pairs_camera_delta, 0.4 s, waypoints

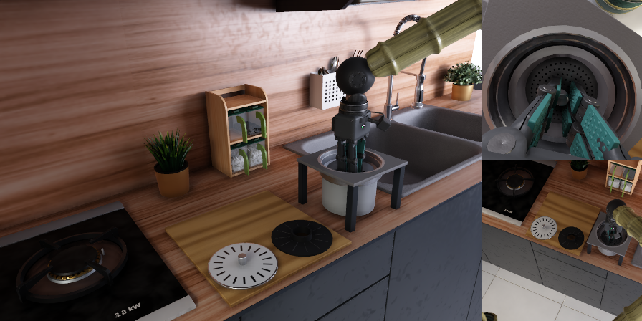R 276 20 935, 6 92 39, -71 32 -63, 14. Camera 507, -6 -92 -39

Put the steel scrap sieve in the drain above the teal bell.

position x=+0 y=+10 z=+5 rotation rx=+0.1 ry=-0.1 rz=+0.0 grip=-13
